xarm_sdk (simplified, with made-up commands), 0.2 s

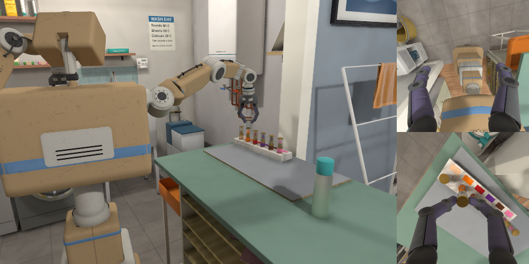R 255 -797 158, 12 -11 -99, -67 -74 0, 18, tips 0 -18 146, 0 17 146. L 405 70 284, 0 0 -100, 0 -100 0, 126, tips 0 75 146, 0 -74 147. Base. Camera -961 -63 501, 90 -34 -27, -36 -93 -2
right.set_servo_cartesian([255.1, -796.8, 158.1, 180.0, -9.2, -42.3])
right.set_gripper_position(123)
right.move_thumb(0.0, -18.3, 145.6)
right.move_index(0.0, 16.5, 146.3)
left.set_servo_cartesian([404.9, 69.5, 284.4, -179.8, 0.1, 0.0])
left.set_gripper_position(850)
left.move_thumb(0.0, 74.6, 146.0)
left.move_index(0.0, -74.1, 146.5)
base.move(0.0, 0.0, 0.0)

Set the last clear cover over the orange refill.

right.set_servo_cartesian([261.6, -801.2, 156.2, 180.1, -9.6, -41.4])
right.set_gripper_position(25)
right.move_thumb(0.0, -8.6, 142.0)
right.move_index(0.0, 4.1, 141.3)
left.set_servo_cartesian([404.3, 69.7, 284.7, -179.9, 0.1, 0.0])
base.move(0.1, 0.0, 0.0)
